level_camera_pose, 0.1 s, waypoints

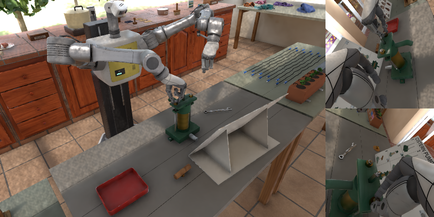R 46 542 849, 0 100 -1, 99 0 14, 1, tips 16 37 134, 17 61 135, 7 48 67, -11 47 60. L 210 500 1063, 0 100 -1, 34 1 94, 14, tips 16 -30 122, 18 -72 124, 7 -47 80, -11 -44 71. Base. Camera 765, -2 57 82, 100 3 0
R512636462500600499599500514001t500500500i500500500m500500500r500500500 L553625516500600499534501594014t500500500i500500500m500500500r500500500 B500500500

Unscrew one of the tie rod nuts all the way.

R512636462500600500593500537000t501514495i502486495m500500501 L553625516499600499534501594014m500500499
